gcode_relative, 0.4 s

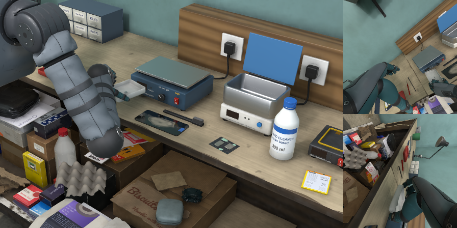R 411 -63 60, 73 -13 -67, 17 98 0, 50, tips 16 2 125, 14 90 125, 6 44 66, -10 40 59, -21 39 53. L 381 37 367, 0 0 -100, -100 0 0, 96, tips 15 12 123, 21 -106 124, 4 -106 125, -13 -107 122, -28 -104 102. Camera -532 -940 746, 70 50 -51, 59 -81 3

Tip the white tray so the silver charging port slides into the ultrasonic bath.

T1 G91 G1 X11.9 Y-29.0 Z76.4 A0.0 B-0.2 C-6.4 S35.3
T1 M100 (middle) -0.2 0.5 -2.6
T1 M100 (ring) 0.1 0.5 -0.9
T1 M100 (little) -0.6 1.4 -2.0
T2 G91 G1 X0.1 Y0.3 Z0.0
